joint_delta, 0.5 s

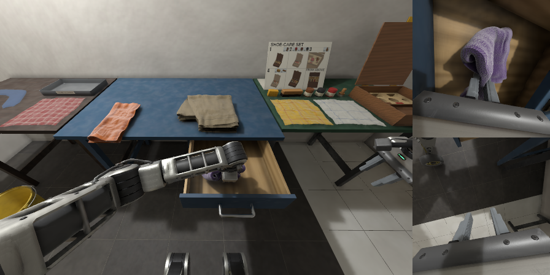R joints 93 97 -103 102 -93 76 -84, 338 -512 862, 9 0 -100, 100 0 9, 40. L joints 49 -1 -78 81 -151 89 165, 427 -80 739, 31 0 -95, 95 0 31, 11. Torso joints 370. Base. Head 0 45. Camera 121 0 1245, 71 0 -71, 0 -100 0

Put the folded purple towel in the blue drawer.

L469492508463546493478494 B500500500 E500500
